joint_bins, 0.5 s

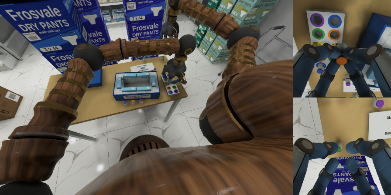R joints 57 89 -82 83 88 -98 -9, 749 -454 189, 0 0 -100, 82 57 0, 27, tips 0 -24 179, 23 0 179, 0 23 179, -24 0 179. L joints -17 88 -89 89 81 -93 56, 462 -341 134, 13 0 -99, -64 76 -8, 16, tips 0 17 179, 18 0 179, 0 -19 179, -18 0 179. Torso joints 244. Base. Camera 100 -29 672, 47 -18 -87, -36 -93 0

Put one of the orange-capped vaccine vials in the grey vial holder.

128 128 128 128 128 128 128 35 128 128 128 128 128 128 128 128 128 128 128 128 119 119 118 113 120 140 123 2 128 128 128 128 128 128 128 128 128 128 128 128 127 128 128 128
